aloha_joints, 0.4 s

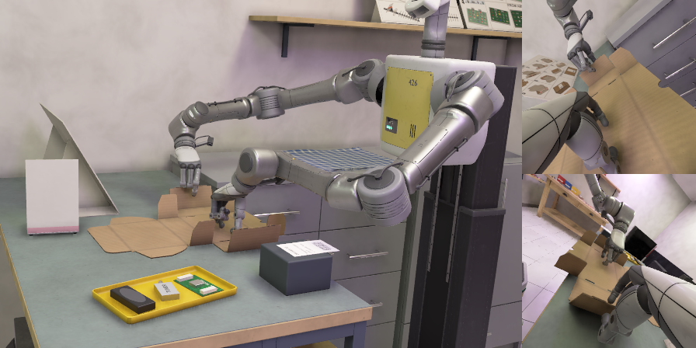R joints 45 61 -46 88 114 -61 -64, 640 -286 40, 3 18 -98, 13 97 18, 9, tips 17 32 122, 18 69 124, 7 47 80, -11 43 71. L joints 51 29 -63 101 52 -57 1, 611 -46 5, 9 2 -100, -30 95 -1, 25, tips 15 -21 120, 17 -76 121, 7 -47 77, -11 -43 68. Torso joints 742. Base. Camera 1139 1469 522, -37 -90 -22, -93 36 6
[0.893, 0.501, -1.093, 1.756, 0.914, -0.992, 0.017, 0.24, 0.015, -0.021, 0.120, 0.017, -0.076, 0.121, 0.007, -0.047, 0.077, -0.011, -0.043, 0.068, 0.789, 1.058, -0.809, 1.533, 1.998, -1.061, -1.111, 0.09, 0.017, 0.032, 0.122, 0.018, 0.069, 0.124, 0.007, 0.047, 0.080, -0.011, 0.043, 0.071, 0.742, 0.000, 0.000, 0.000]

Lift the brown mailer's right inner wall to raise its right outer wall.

[0.886, 0.498, -1.097, 1.748, 0.912, -0.984, 0.013, 0.22, 0.015, -0.023, 0.122, 0.017, -0.079, 0.123, 0.007, -0.047, 0.074, -0.011, -0.044, 0.065, 0.788, 1.058, -0.808, 1.531, 1.999, -1.061, -1.112, 0.00, 0.018, 0.039, 0.122, 0.019, 0.060, 0.124, 0.006, 0.047, 0.080, -0.011, 0.043, 0.071, 0.742, 0.000, 0.000, 0.000]
